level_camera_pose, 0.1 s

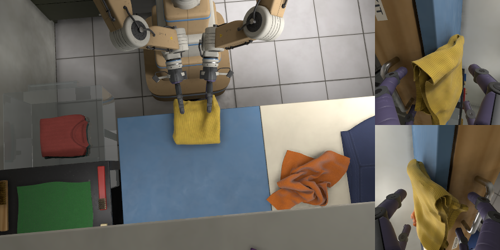R -21 1152 210, 17 32 -93, -5 95 32, 103, tips 0 -60 146, 0 59 147. L 80 1150 215, -3 32 -95, -1 -95 -32, 103, tips 0 60 146, 0 -60 147. Base. Camera 1972, 0 99 12, 100 0 0
R495788303517532407495595532103t500500500i500500500 L520788304497532405499405468103t500500500i500500500 B500500500

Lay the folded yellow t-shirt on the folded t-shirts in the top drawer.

R495788301516532407494595532103 L520788302497532405499405468104i500499500
